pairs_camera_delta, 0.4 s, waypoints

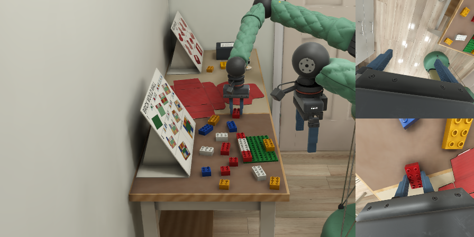R 261 -32 2049, 6 90 43, -98 -3 20, 31. L 333 47 1203, 6 90 43, -1 -43 90, 110. Camera 894, -6 -90 -43

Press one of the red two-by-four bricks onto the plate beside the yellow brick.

R: position x=+3 y=-7 z=-14 rotation rx=-0.1 ry=+0.1 rz=+0.3 grip=-31 | L: position x=+0 y=+1 z=+0 rotation rx=-0.1 ry=+0.0 rz=+0.1
